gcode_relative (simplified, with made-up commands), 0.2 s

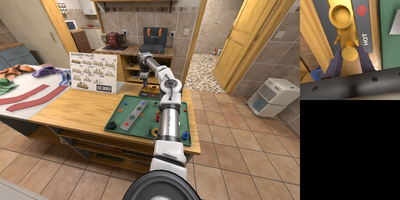R 894 225 937, 1 0 -100, -100 -5 -1, 34. Base. Camera 251 21 1380, 72 19 -67, 25 -97 0

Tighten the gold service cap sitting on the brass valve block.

G91 G1 X0.4 Y-0.2 Z-0.3 A0.1 B0.2 C0.3 S48.7
